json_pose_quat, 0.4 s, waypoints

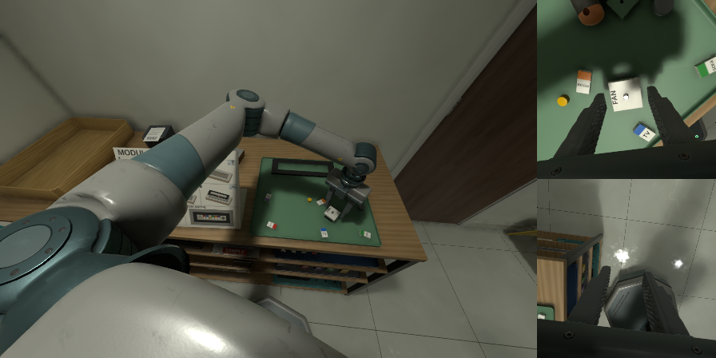R 405 -498 240, 0 1 -100, -94 -35 -1, 44. L 560 -27 60, 0 0 -100, -30 -95 0, 58. Base. Head 27 50. Camera 124 32 668, 57 29 -77, 45 -89 0
{"right": {"position": [0.405, -0.498, 0.240], "rotation": [0.003, -0.821, 0.571, 0.000], "gripper": 0.044}, "left": {"position": [0.560, -0.027, 0.060], "rotation": [0.000, 0.988, -0.153, -0.001], "gripper": 0.058}, "base": [0.000, 0.000, 0.000], "head": [0.471, 0.871]}

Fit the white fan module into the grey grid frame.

{"left": {"position": [0.560, -0.025, 0.060], "rotation": [0.001, 0.988, -0.154, 0.000]}}
